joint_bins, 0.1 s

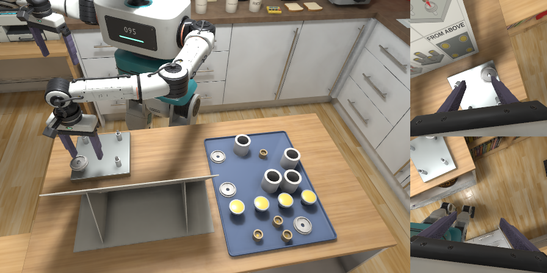R joints 111 69 -72 136 -56 109 -106, 259 -259 232, 0 0 -100, 0 -100 0, 128. L joints 94 9 -90 65 93 -92 74, 544 32 108, 1 0 -100, 30 -95 0, 75. Torso joints 365. Base. Camera 928 560 837, -63 -20 -75, -35 93 5

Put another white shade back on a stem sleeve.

129 127 129 127 129 129 128 255 132 143 123 147 133 130 122 149 126 128 128 128
